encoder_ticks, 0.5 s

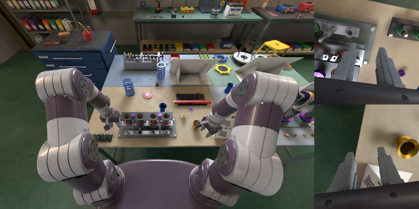R joints 21 6 41 112 0 21 45, 327 -289 937, 0 0 -100, 91 41 0, 38. L joints 13 13 36 106 2 25 -15, 376 259 936, 0 -2 -100, 0 100 -2, 35. Torso joints 736. Base. Head 0 52. Camera 17 0 1604, 61 0 -79, 0 -100 0
2281,2115,2511,3327,2046,2290,2563,38,2197,2200,2455,3257,2072,2331,1875,35,736,0,0,2048,2047,2640

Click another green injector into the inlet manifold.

2281,2115,2511,3327,2044,2290,2566,38,2453,2277,2417,3159,2045,2389,1635,35,736,0,0,2048,2049,2640
